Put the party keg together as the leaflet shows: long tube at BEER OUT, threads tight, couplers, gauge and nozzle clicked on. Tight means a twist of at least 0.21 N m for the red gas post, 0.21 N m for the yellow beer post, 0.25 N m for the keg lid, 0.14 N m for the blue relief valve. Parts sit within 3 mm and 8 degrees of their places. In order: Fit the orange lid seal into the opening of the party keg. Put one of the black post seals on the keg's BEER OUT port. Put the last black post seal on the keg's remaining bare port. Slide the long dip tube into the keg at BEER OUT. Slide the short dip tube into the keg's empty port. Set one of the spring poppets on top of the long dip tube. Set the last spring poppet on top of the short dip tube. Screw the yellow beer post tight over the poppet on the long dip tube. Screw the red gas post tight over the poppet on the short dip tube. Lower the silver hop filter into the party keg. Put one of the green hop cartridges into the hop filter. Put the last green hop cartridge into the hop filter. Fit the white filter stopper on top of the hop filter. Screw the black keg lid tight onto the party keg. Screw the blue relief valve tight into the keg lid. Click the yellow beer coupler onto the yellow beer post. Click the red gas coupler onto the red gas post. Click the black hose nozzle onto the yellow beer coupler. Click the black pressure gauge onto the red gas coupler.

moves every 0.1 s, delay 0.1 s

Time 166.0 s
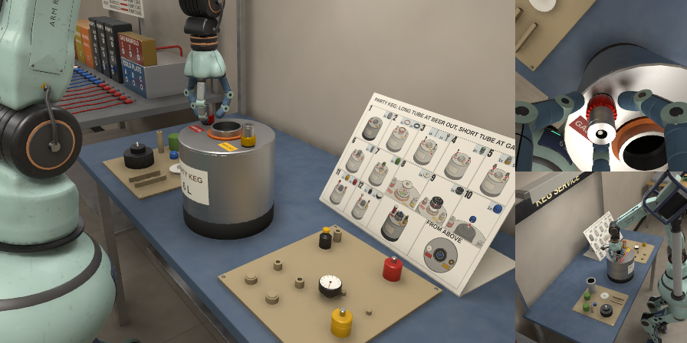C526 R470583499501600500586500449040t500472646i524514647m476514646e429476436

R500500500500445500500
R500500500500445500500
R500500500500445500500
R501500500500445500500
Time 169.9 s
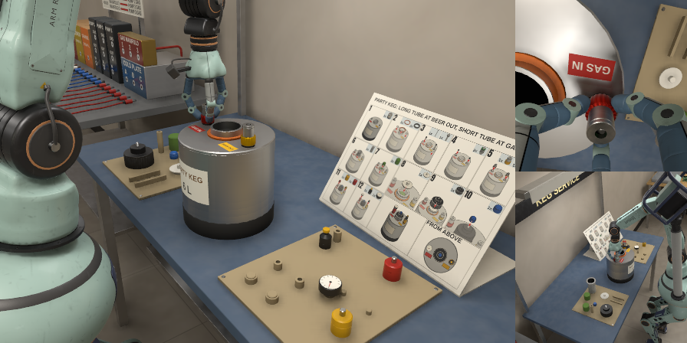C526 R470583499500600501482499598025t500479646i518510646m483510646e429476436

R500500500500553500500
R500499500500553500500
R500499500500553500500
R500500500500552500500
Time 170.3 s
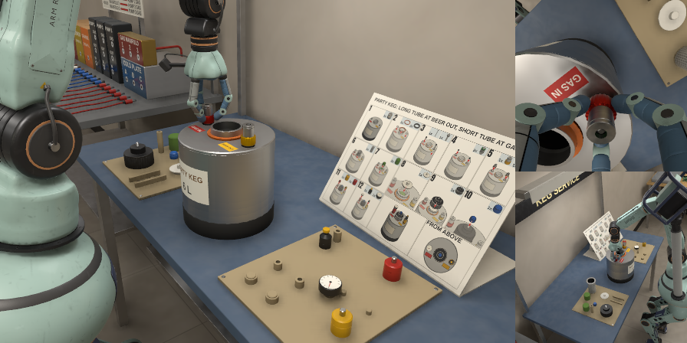C526 R470583499501600501559499581025t500479646i518510646m483510646e429476436

R500499500500554500500
R500499500500554501500
R500500500500549501500
R500499500500530500500
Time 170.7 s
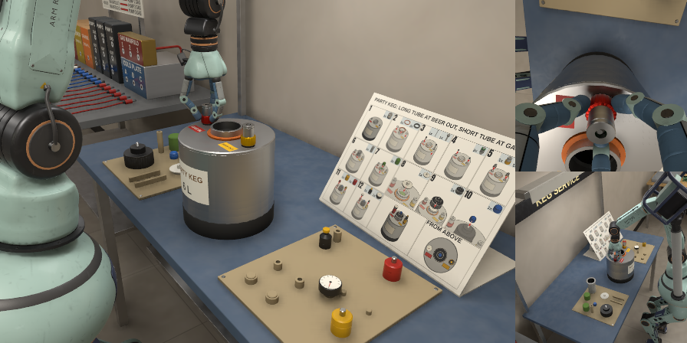C526 R470583498500600501599500513025t500479646i518510646m483510646e429476436

R500499501500510500500t500510496i486492494m512492494
Rt500509496i487494494m511493494
Rt500510496i486493494m512492494
R500500500500503500500t500515493i480490489m518489489
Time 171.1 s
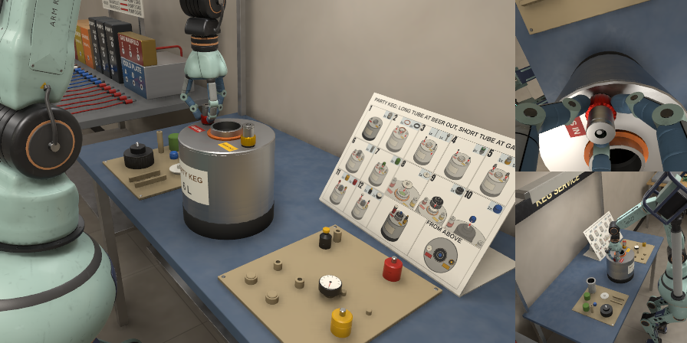C526 R470583498500600501599500487025t500479646i518510646m483510646e429476436

R500500500500519500500t500525486i469483478m530482478
R500499500500536500500t500532480i461479468m537478469
R500499501500543500500t500530482i463480471m534479472
R500499501500545500500t500530481i462481469m534478471
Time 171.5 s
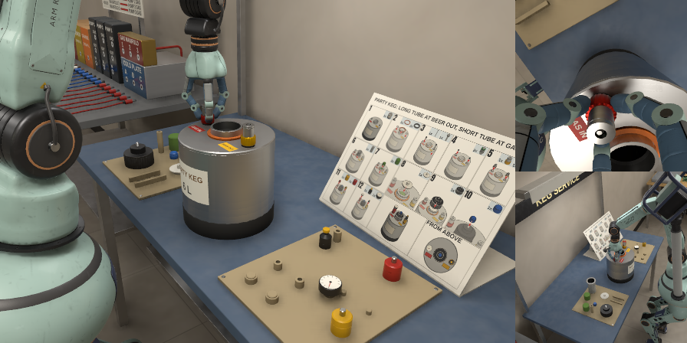C526 R470583498500600501591500459024t500480646i518509646m484511645e429476436

R500499501500546500500t500531480i459481467m534476469
R500499501500543500500i458484467m532473469
R500499500500527500500t500527484i461490473m527470474
Rt500530481i457492469m527464469
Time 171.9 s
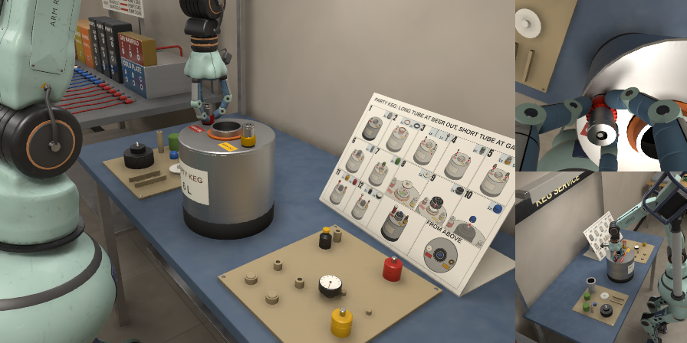C526 R470583499500600501547501412023t500481645i519501645m490518644e429476436

Ri457496470m525462469
Rt501530481i456497470m524461469
Rt501530481i458499472m524460469
Rt501530481i461501474m523459468
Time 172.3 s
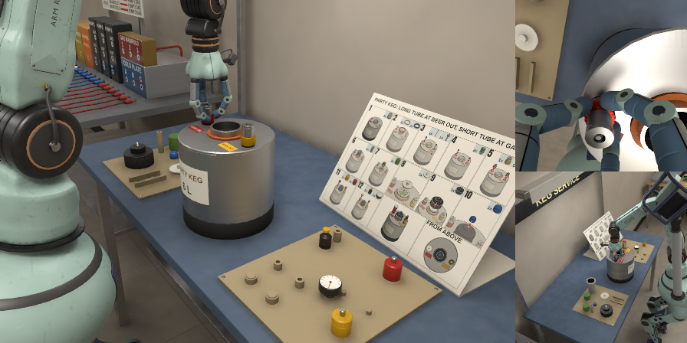C526 R471583499500600501540501408021t500482645i515498644m490519644e429476436

R498498498500510500500t501530480i461502474m523458467
R498498498500527500500t501530480i461503474m523456467
R498498499500529500500t501530480i461505475m522455466
R498498499500516500500t501530480i462507476m520453466
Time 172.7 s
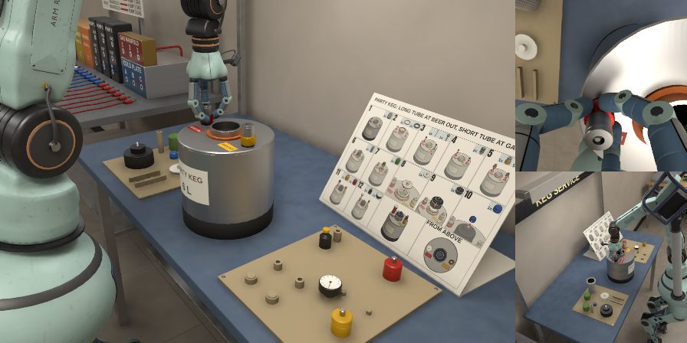C526 R471583499500600501522501402020t500483644i514498643m492521644e429476436

Rt500519489i479488481m520483482
R499500500
Rt500494506i508505508m489500509
Rt500501504i507504507m489498508
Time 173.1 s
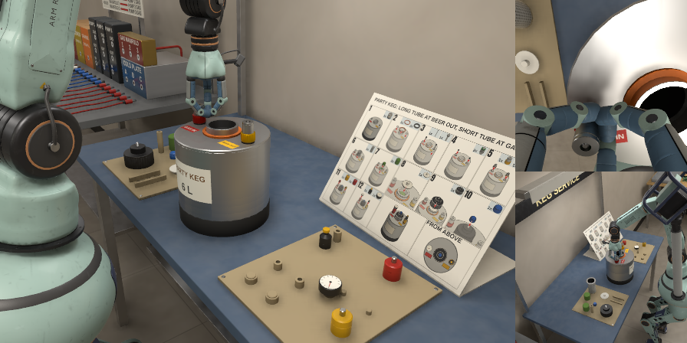C526 R471583499500600501508501400000t500491642i501501639m500508639e429476436

R499500500499510500500t500505503i505504506m491497506
R499501500499531500500t500508501i501503504m495494504
R498501500500536500500i497500502m496494503
R498501501500521500500t500504499i496499500m496492503
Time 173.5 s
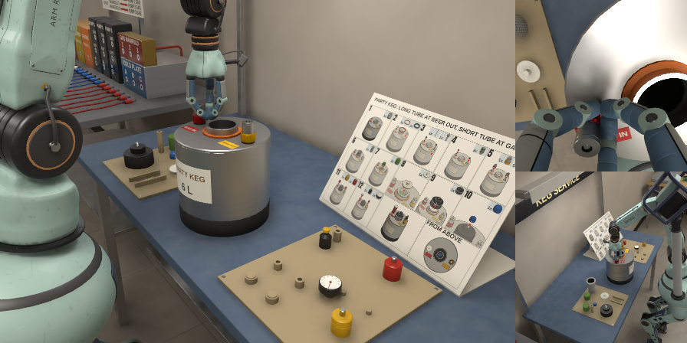C526 R471583498500600500487500401003t500492647i508503646m498511644e429476436

Rm497491502
Rt500511494i486493492m502487496
R500500501t500523485i471485477m517479482
Rt500533474i460479459m527472466
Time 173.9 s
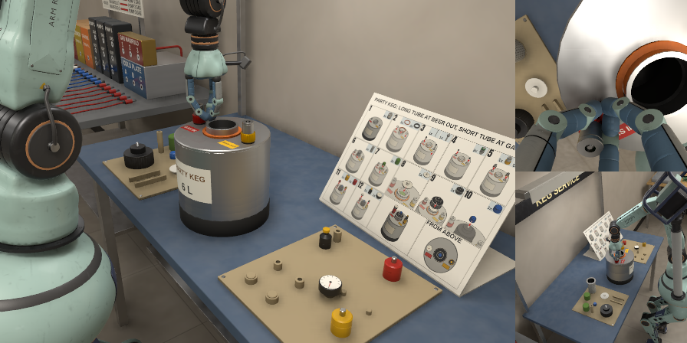C526 R471582498500600500469501405002t500494647i509503648m501511645e429476435

Rt500532474i459479457m528473464
Rt500529475i460480457m526474466
Rm524475468
hold
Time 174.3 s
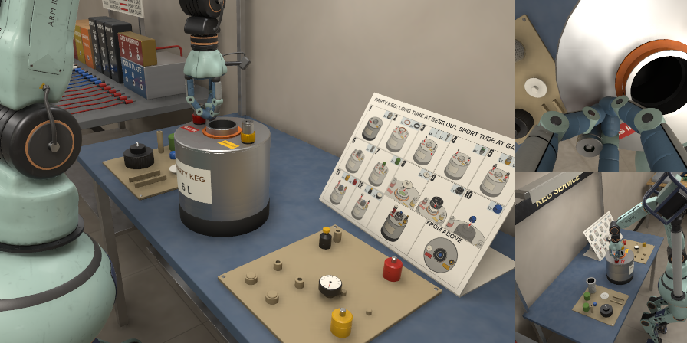C526 R471582497500600500469501405000t500499644i509501647m504509642e429476435

Rt500527477i459481458
hold
Rm524475469
Rt500528477
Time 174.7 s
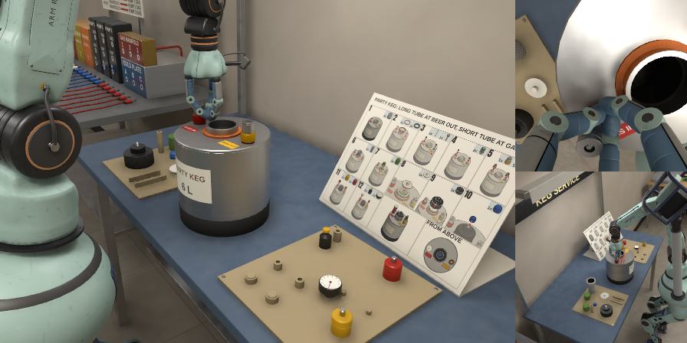C526 R471582498500600500469501405000t500499644i509500647m505509641e429476435

Ri458481458m524474470
hold
hold
Rm524474469
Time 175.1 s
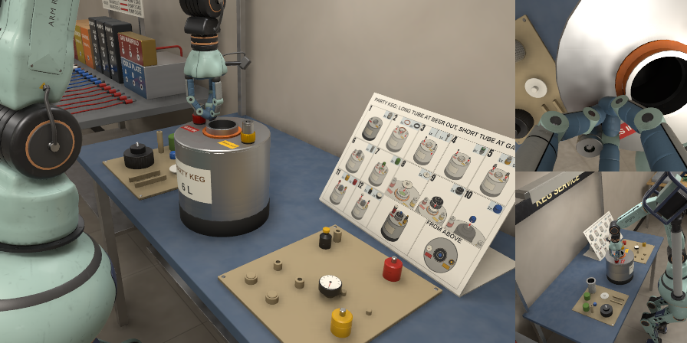C526 R471582498500600500469501405000t500499644i509500647m505509641e429476435

hold
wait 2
R502499502
R503498501
R503494501
